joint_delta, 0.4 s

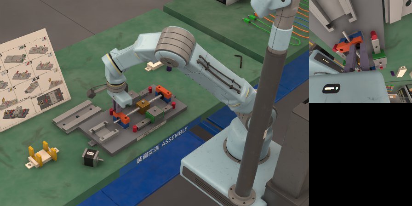R joints -63 43 -48 108 28 57 77, 479 247 80, 0 0 -100, 99 -16 0, 10. Torso joints 525. Base. Camera -554 1141 1217, 53 -56 -63, -70 -71 4

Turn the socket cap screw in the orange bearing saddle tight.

R511497516496492492474515 B500500500
